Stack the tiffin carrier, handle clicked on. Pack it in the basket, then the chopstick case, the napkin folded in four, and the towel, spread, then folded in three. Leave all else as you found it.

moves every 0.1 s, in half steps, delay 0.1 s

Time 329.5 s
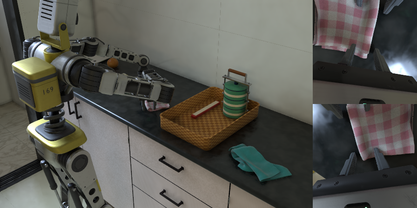C530 R488745664496597524598500518045e506678582 L483745687504597476401500483046e415666689

R500502500500500500460 L498502500500500500460
R500502500500500500460 L500504500500500500460
hold
hold
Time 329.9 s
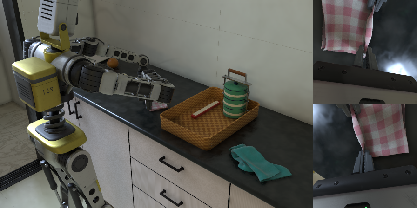C530 R488745664496597524598500518003e506678582 L483745687504597476401500483008e414666689

L500502502
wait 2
R504480499500498500500 L504482501500496502500
R510456500500496500500 L506458501500492502500
R522438504500488500500 L510436502500484500500e493456517
R526428505500478502500 L510426502500478500500e490450519
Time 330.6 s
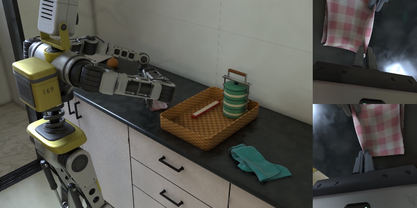C530 R489740664496597524598500519003e507676581 L484741687504597476402499480008e414664690

R524414502500472502500 L503414496500472500500e479442527
R515404497500470500500 L490404488500470500500e467434534
R499402494500468500500 L477400483500468500500e455426534
R490406490500468500500 L465402479500470502500e452430530
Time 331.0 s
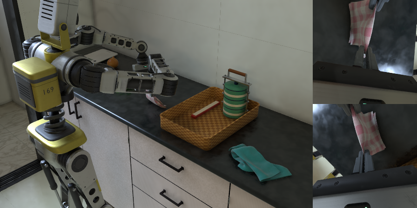C530 R493722664490597523593500538003e510667580 L484722686509597478408500461008e409651696

R478414486498470500500 L456412473498472502500e446436526
R469418482498472500500 L451418470498472502500e443438522
R459424480500474500500 L443426467500474502500e440440517
R457430480500476500500 L441434467500476502500e443446512
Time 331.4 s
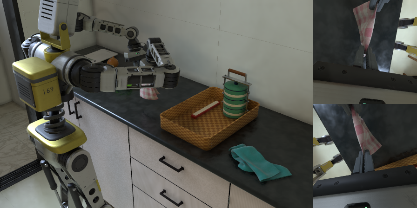C530 R489703661486597520582500558003e512658580 L475702681514597480419500441008e397636702

R465444483500480500500 L450446472500480502500
R474460489500486502500 L463460479498486502500
R485480493500492502500 L480478488
L493494497500498500500
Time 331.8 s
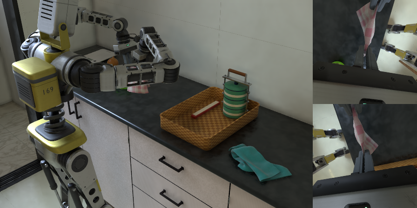C530 R481690658483597518572500569003e512653581 L465690675517597483429500430007e387627704

hold
hold
hold
hold
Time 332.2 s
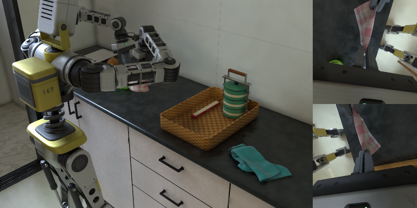C530 R480689657482597517571500570003e512653581 L464689674517597483430500429007e386626704

hold
hold
hold
hold
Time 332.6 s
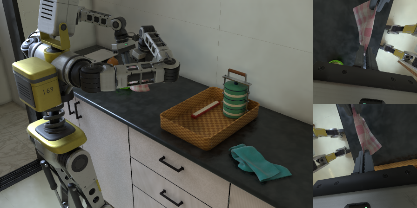C530 R480689657483597518571500570003e512653581 L464689674517597483429500429007e386626704

hold
hold
B499500499
B492500491
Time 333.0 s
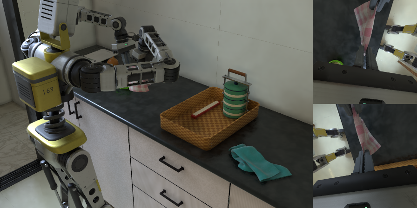C530 R480689657483597518571500570003e512653581 L464689674517597483429500429007e386626704

B482500479
R499498496 L499498496 B471501466
R499496494 B460502454
L500498498 B451502444
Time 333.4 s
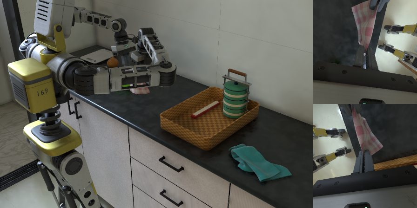C530 R479690648483597518575501566003e506653569 L464690665516597482425499433007e388626699

L498498498500502500500 B445503436
B440504430
R500500498 L500500500 B437505426
B437505425
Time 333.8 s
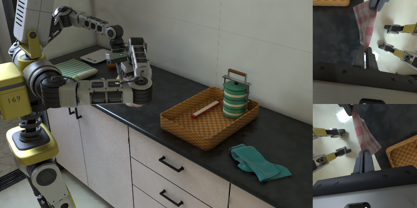C530 R471689615487597521586500550003e482653533 L459689635512597479414499450008e391626683

R500500500498500500500 B438504426
B441504430
B446503437
R500500502 B454503445
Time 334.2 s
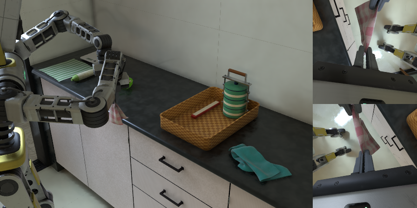C530 R453689580492597523595500530002e446653498 L446689602507597477405499470008e391626664

B463502455
L502502502 B472501467
B483500480
R502500502 L501500504 B494500492
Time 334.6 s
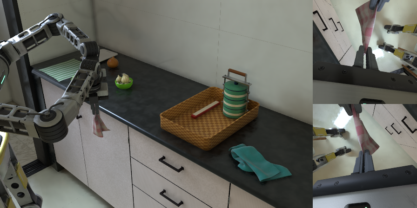C530 R438689560496597524599500516002e420653480 L434689584504597476401500484008e388626653

R503502505 B505500493
B515499485
B525499473
B533499463
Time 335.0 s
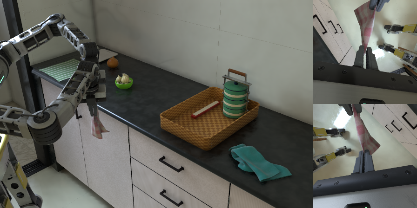C530 R440689556497597524599500512002e420653476 L438689580503597476401500488008e398626650

R503500496 L502502498 B541498453
B548498445
B555497438
B560496432
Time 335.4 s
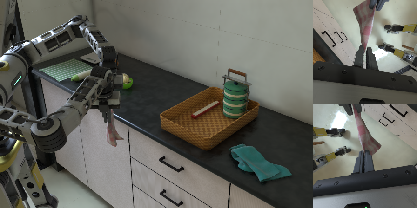C530 R456689543500597524600500499002e424653467 L456689567499597476400500501008e422626643

L500502498 B564495428
L501500496 B567495425
B568495423
B568496423
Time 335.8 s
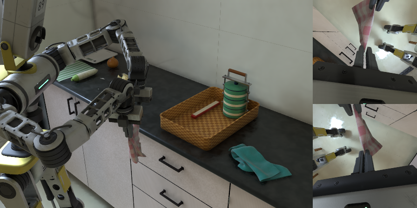C530 R478689516505597524597500478002e431653449 L483689539494597477403499522008e467626621

B567496425
R498500500 B564496428
B560496432
B554496438
